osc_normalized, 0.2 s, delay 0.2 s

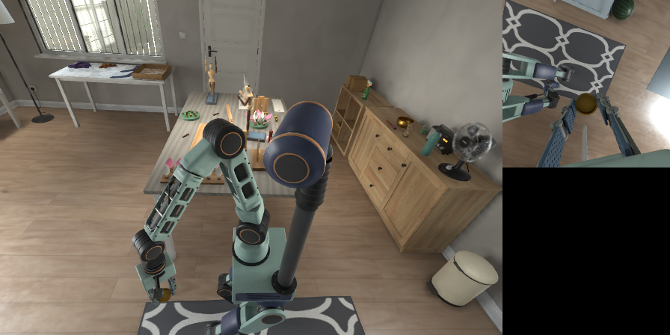R 332 153 170, 0 1 -100, 82 57 1, 44. Base. Camera 106 549 1024, -8 -79 -60, -100 5 6

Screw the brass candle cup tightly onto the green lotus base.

[0.000, 0.000, 0.000, 0.000, 0.000, 0.000, 0.47, 0.308, 0.028, -0.059]
